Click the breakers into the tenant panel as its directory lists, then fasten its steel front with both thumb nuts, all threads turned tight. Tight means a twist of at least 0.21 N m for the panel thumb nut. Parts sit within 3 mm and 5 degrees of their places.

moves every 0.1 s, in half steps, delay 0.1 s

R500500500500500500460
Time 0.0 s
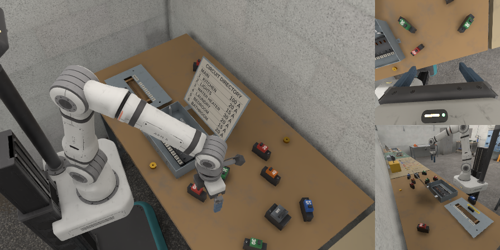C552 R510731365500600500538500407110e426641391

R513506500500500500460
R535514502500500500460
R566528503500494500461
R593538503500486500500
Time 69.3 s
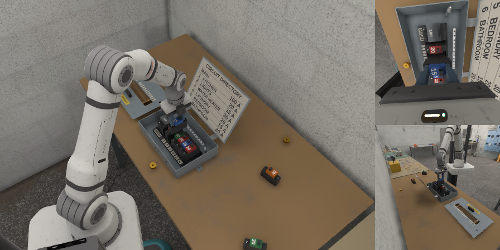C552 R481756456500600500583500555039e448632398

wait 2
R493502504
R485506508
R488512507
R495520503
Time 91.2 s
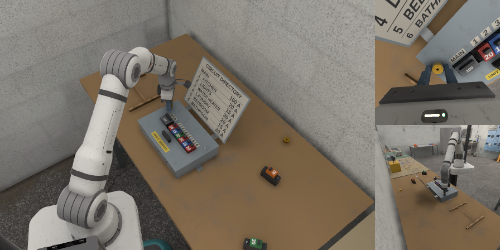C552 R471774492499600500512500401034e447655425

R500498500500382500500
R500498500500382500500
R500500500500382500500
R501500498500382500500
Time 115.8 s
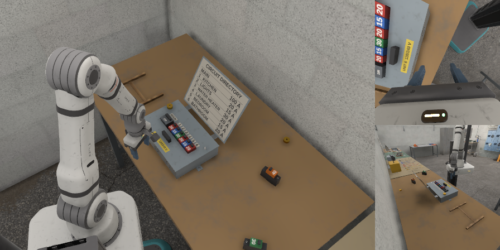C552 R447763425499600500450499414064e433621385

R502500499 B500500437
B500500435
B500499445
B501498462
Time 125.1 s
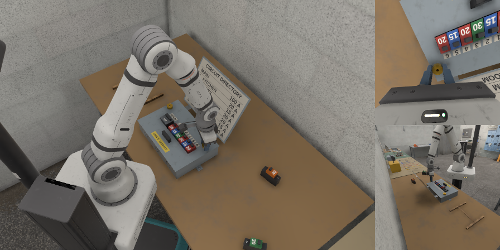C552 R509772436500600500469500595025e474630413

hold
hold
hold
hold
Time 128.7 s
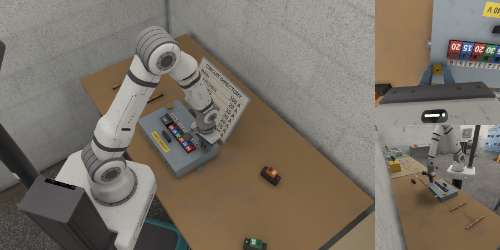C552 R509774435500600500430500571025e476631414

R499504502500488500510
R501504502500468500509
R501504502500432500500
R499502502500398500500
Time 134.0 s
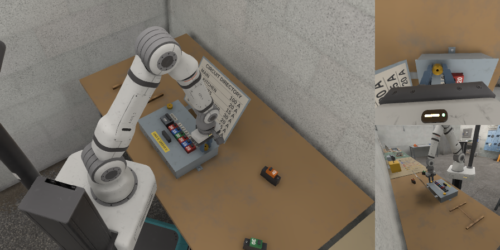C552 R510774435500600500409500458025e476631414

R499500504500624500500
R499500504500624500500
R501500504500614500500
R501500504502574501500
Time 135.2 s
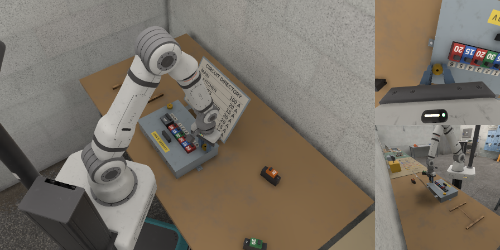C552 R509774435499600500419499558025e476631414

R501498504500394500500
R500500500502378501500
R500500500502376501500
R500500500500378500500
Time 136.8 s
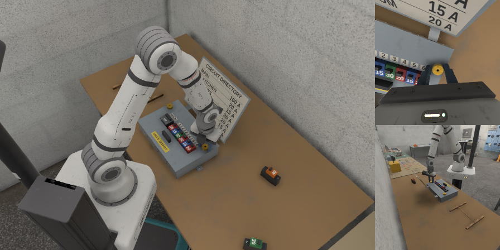C552 R510774436500600500595500468034e476631414

R500498500500376500500
R500500500500376500500
R500500500500376500500
R500500500500376500500
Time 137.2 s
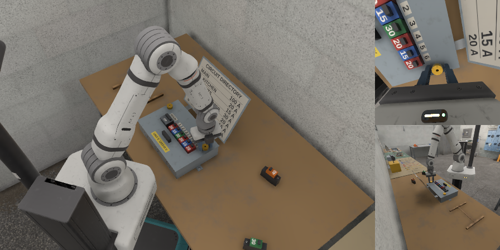C552 R510774436499600500584501554034e476631414

R500500500502376501500
R500500500502378501500
R500500500500386500486
R500500500501426498500
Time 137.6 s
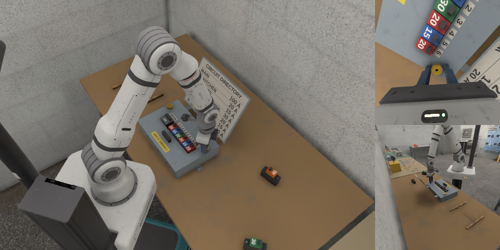C552 R510774436499600500511500599034e476631414

hold
R501498498500496500500
hold
hold
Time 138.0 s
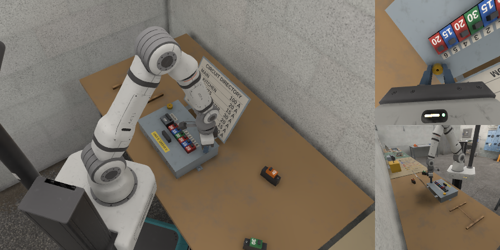C552 R509774436499600500488500599026e476631414

R503498503500510500493
R503498503500550500504
R503498503500596500500
R501498502500620500500
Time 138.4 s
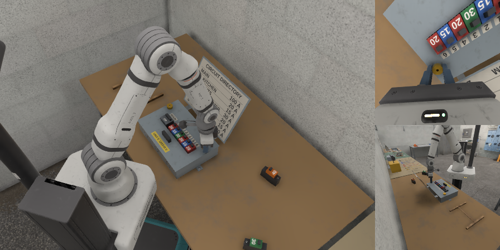C552 R509774436499600500511500599025e476631414

R501498502500626500500
R501498502500626500500
R501498502500626500500
R501498502500626500500
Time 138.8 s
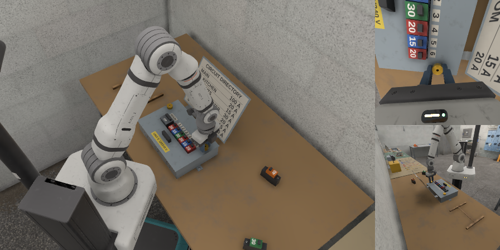C552 R510774436499600500584500554025e476631414

R501498502500626500500
R501498502499626502500
R499498502499626502500
R499498502499626502500
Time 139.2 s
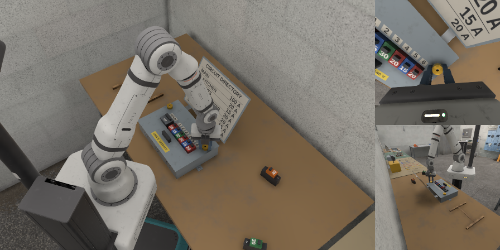C552 R510774436500600500594500467025e476631414

R499498502500626500500
R499498502500626500500
R499498502499626502500
R499498502499626502500
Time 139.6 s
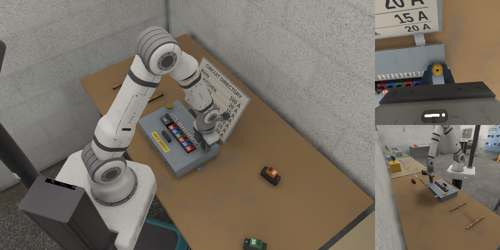C552 R510774436500600500533500406025e476631414

R499498504500626500500
R499498504500626500500
R499498504500626500500
R499498504500626500500
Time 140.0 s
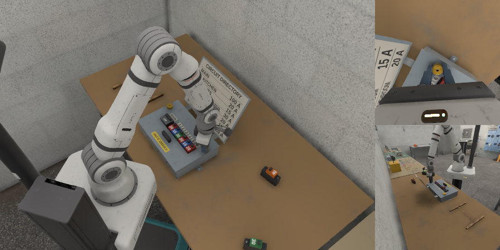C552 R510774436500600500447500415025e476631414

R499498504500626500500
R499498504500626500500
R501498504500626500500
R501498504500626500500
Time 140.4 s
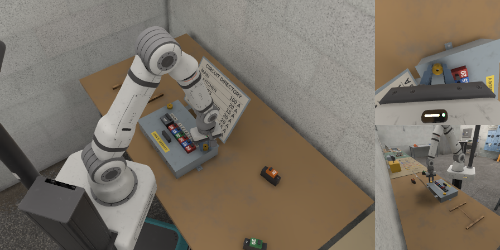C552 R510774435500600500401500488025e476631414

R501498504500616500500
R501498504502576501500
hold
hold
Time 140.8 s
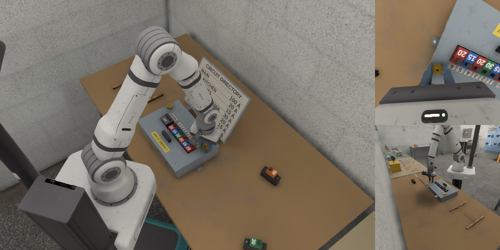C552 R510774435500600500414500552025e476631414

hold
R501498504500488500510
R501498504502468501509
R501498504502430501500
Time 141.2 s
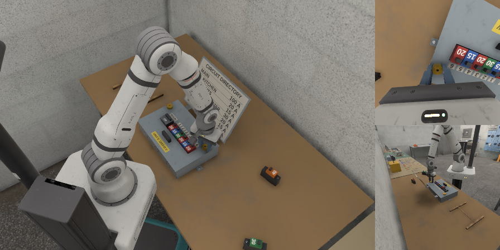C552 R510774436500600500411500546031e476631414

R500500500500398500500
R500500500500380500500
R499500502500378500500
R500500500502378501500
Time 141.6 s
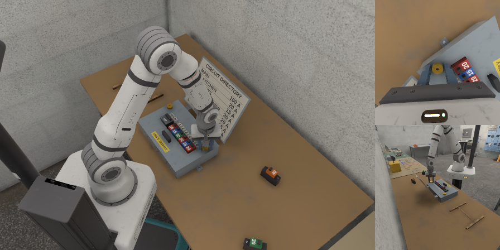C552 R510774436500600500403500475034e476631415

R500500500502376501500
R500500500500376500500
R500500500500376500500
R500498500500376500500
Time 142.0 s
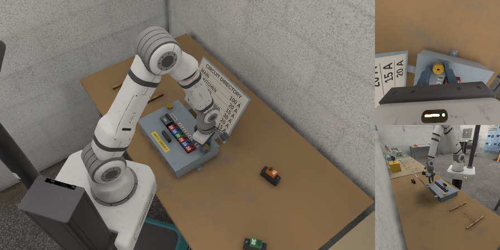C552 R510774436499600500459500409034e476631414

R500498500500376500500
R500500500501376498500
R500500500500376500500
R500500500500378500500
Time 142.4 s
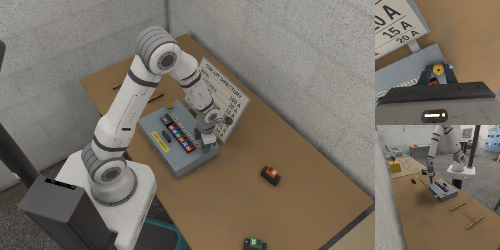C552 R510774436500600500546500411034e476631414

R500500500500378500500
R500500500500376500500
R500500500500376500500
R500500500500376500500
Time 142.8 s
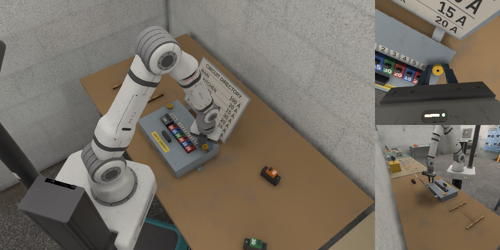C552 R510774436499600500598501481034e476631415

R500500500500376500500
R500498500502378501500
R500498500502378501500
R501500498501376498500
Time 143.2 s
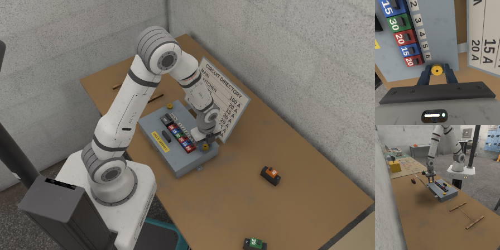C552 R510774436499600500577501564034e476631414

R500500500501376498500
R500500500500376500500
R500500500500384500486
R500500500500426500500
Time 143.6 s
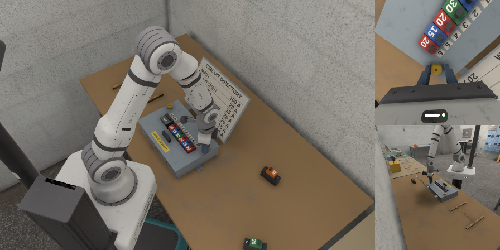C552 R510774436499600500498500600034e476631414

hold
hold
hold
hold
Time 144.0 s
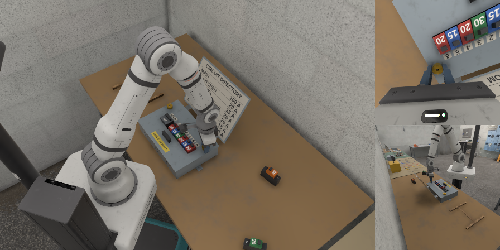C552 R510774436499600500476500597025e476631414

R501498504502508501494
R501498504500550500500
R501498504500596500500
R501498504500620500500
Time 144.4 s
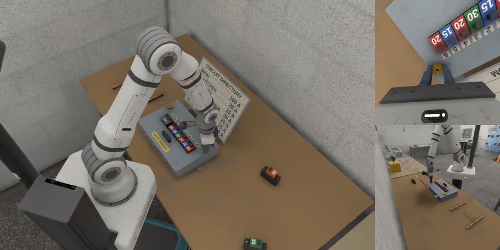C552 R510774436499600500509500600025e476631414

R501498504500626500500
R501498504500626500500
R501498504500626500500
R501498504500626500500
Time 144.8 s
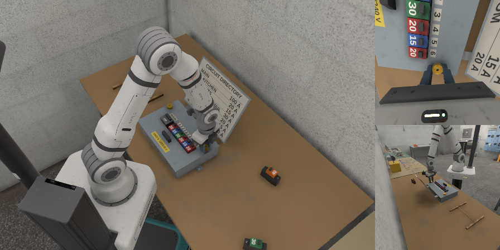C552 R510774436499600500583500556025e476631414

R501498504500628500500
R501498504500628500500
R501498504500626500500
R501498504500626500500
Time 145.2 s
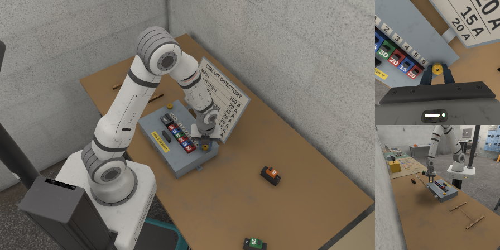C552 R510774436500600500595500469025e476631414

R501498504499626502500
R501498504499626502500
R501498504500626500500
R501498504500626500500
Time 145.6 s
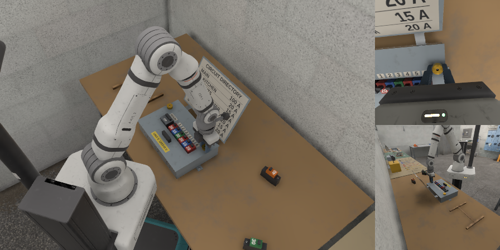C552 R510774436499600500535500406025e476631414

R501498504500626500500
R501498504500626500500
R501498504500626500500
R501498504500626500500
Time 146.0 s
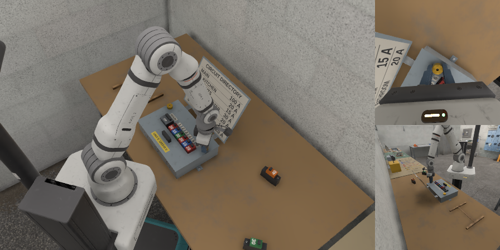C552 R510774436500600500449500414025e476631414

R501498504500626500500
R501498504500626500500
R501500504500626500500
R501498504499626502500
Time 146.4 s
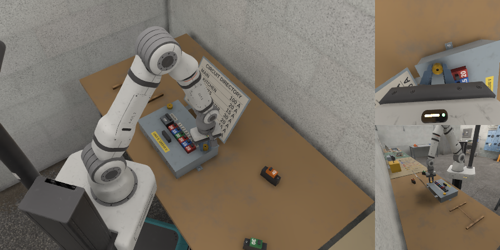C552 R510774436500600500401500486025e476631414

R501498504499618502500
R501498504500578500500
hold
hold
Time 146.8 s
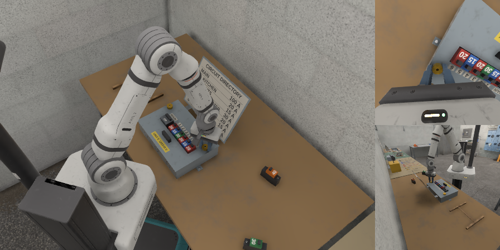C552 R510774436499600500409500540025e476631414

hold
R501498504500502500510
R501498504500502500509
hold
hold
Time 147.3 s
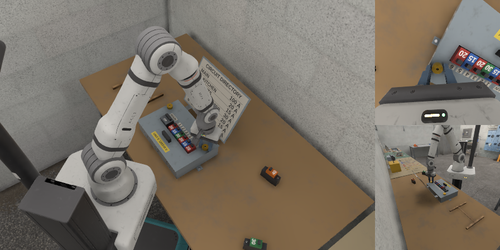C552 R510774436499600500409500541034e476631415

R500500500502476501500
R500500500502430501500
R500500500500394500500
R501500498500382500500
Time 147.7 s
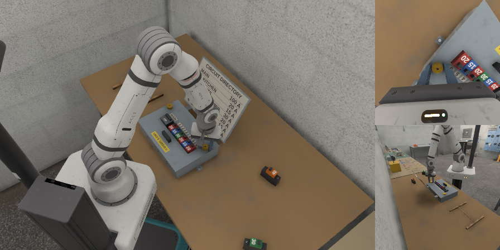C552 R510774436499600500400499499034e476631415

R499500498500380500500
R498500499500380500500
R500500500501380498500
R500500500502380501500
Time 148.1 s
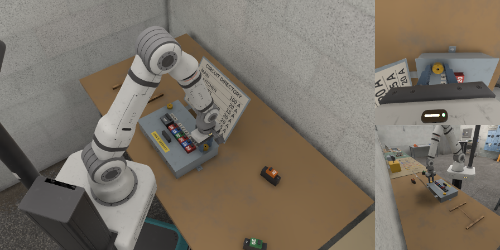C552 R510774436500600500437500422034e476631415

R500500500500380500500
R500500500500380500500
R500500500500380500500
R500498500500380500500
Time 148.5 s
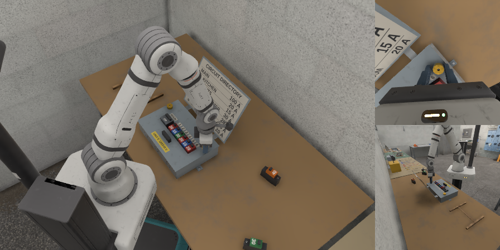C552 R510774436499600500519500402034e476631415

R500498500500380500500
R500500500500380500500
R500500500500380500500
R500500500500380500500
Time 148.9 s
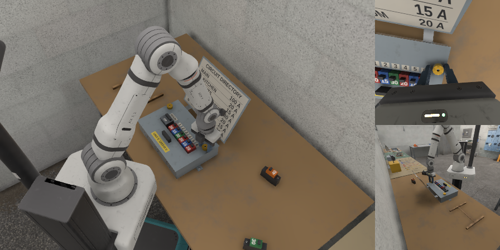C552 R510774436499600500587501451034e476631415

R500500500500380500500
R500500500500380500500
R500500500502406501483
R500498500502452501500
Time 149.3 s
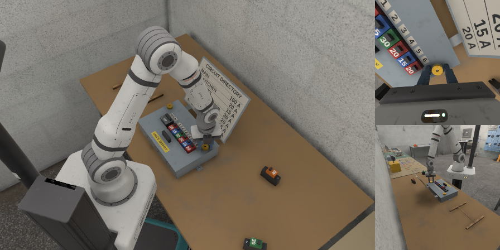C552 R510774436499600500596501529034e477631415

R501498498500486500500
hold
hold
R502500501
R502500501501528498500
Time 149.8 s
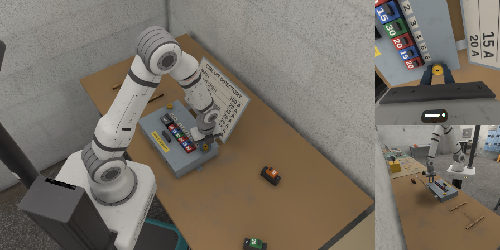C552 R509774436499600500594501535025e477631414

R502500501501574498490
R502500501498608499500
R500500500498620499500
R500500500498622499500
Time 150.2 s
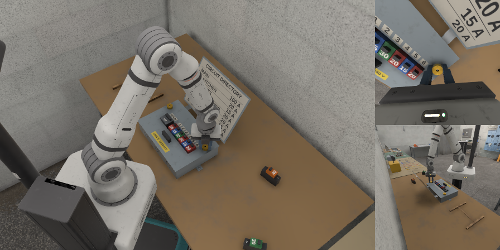C552 R510774436499600500595501469025e477631414

R500500500500622500500
R498500499500622500500
R498500501500622500500
R498500501499622502500
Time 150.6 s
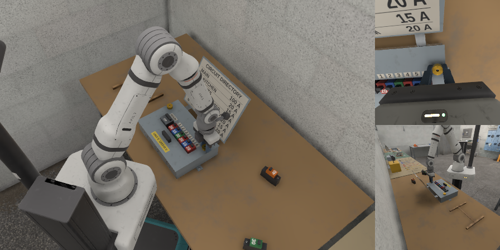C552 R510774436500600501536501407025e477631414

R497500503499622502500
R497500503499622502500
R496500505499622502500
R496500505499622502500
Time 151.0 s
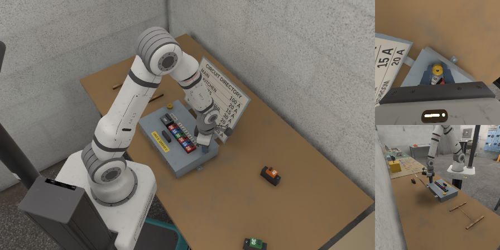C552 R510774435500600500451500413025e477631414

R496500505499622502500
R498500508499622502500
R498500508499622502500
R498500508502596501500
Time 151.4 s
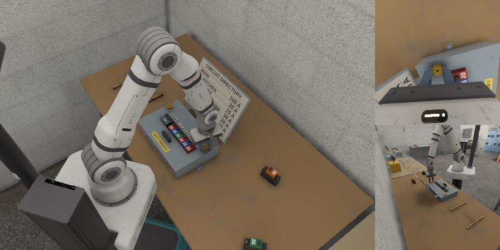C552 R510774435500600499401500483025e477631414

R500500508502550501500
hold
hold
hold
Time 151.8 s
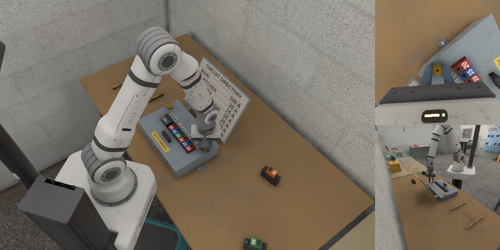C552 R510774435499600500400499504025e477631414

R500500508502502501520
hold
hold
R500500506
hold
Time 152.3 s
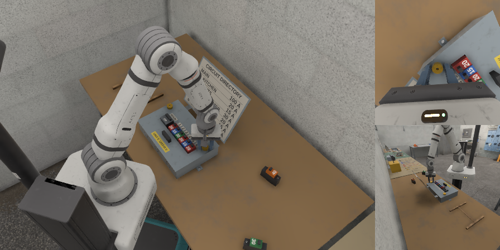C552 R510775436499600500400499504045e477631415

hold
R500492500
R500478500
R500458500500500500525
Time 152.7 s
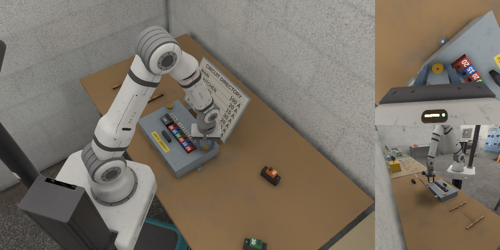C552 R510773436499600500400499504045e475630414

R498440499
R498428499
R500424500
R502424501
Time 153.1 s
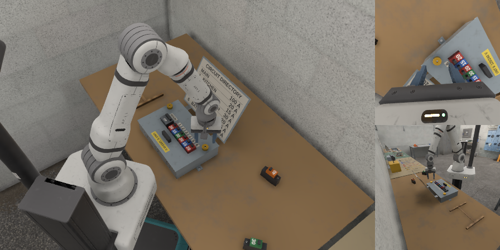C552 R510758436499600500400499504065e465623407

R500426500
R500444500
R501472498
hold
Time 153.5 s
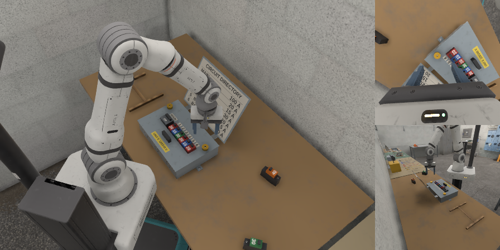C552 R510747436499600500400499504070e457619402

hold
hold
hold
hold
